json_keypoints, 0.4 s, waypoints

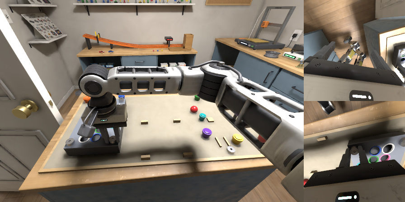R 414 2 70, 0 0 -100, 24 97 0, 24. L 250 359 195, 0 0 -100, 71 -70 0, 110. Base. Camera 122 -29 414, 76 -27 -59, -34 -94 0
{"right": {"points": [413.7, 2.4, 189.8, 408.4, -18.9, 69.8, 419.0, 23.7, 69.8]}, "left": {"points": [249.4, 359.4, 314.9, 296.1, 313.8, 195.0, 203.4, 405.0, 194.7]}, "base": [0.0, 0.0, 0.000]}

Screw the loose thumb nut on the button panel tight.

{"right": {"points": [413.6, 2.3, 189.5, 408.0, -14.5, 69.5, 419.2, 19.1, 69.5]}, "left": {"points": [249.4, 359.4, 314.6, 296.1, 314.0, 194.7, 203.3, 405.1, 194.5]}}
